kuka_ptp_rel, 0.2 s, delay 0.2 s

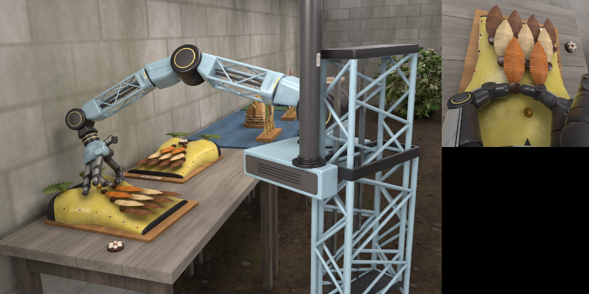R joints -19 71 35 57 -16 92 -74, 628 461 894, -57 -15 -81, -47 87 17, 16, tips 0 -22 157, 30 125 157, 0 18 161, -30 120 161. Torso joints 530. Base. Camera -791 1042 1399, 77 -58 -25, -61 -79 -4

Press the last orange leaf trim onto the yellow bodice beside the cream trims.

PTP_REL {A1 -0.09, A2 0.25, A3 -0.06, A4 -0.33, A5 -0.04, A6 0.06, A7 -0.07}
GRIP(1.8)
SET_ring({ring_x 0.0, ring_y 1.6, ring_z -0.7})
